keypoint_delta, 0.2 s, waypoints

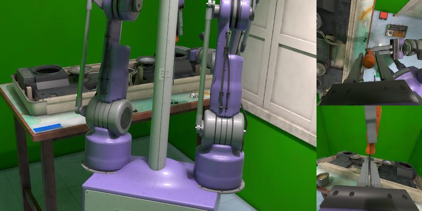R 81 467 1754, -72 0 69, 69 0 72, 4. L 84 398 1749, 12 98 13, 72 0 -70, 37. Camera 740, 1 38 92, 100 -3 0

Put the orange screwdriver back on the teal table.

R500500500503500504497500497 L486504487528489528528489528
